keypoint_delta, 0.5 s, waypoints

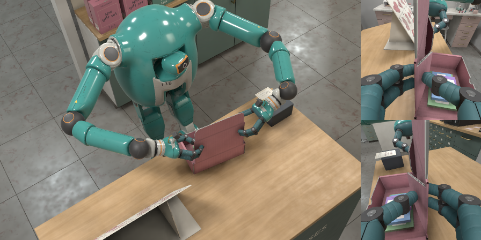R -32 1285 917, 88 39 28, 29 1 -96, 9, tips 0 -13 144, 12 13 145, -12 14 145. L 129 1284 986, -80 39 -45, -49 -1 87, 5, tips 0 9 140, 12 -12 143, -12 -13 143. Base. Camera 1459, -6 77 63, 100 8 0

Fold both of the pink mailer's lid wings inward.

R512500502502501494498500510t500508498i500493499m500492498 L489499491502500498496499507t500491498i500512497m500512497 B500500500
